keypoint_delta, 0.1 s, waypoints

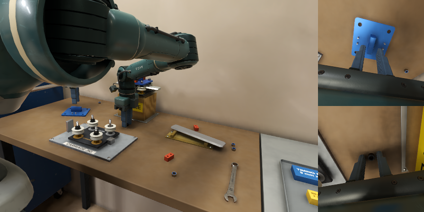R -116 352 801, 0 100 0, 41 0 91, 26. L -373 303 922, 0 100 0, -7 0 100, 26. Base. Camera 365, 2 32 95, 100 -6 0

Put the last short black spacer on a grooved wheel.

R499500500502500500502499500 L500500500 B499500500
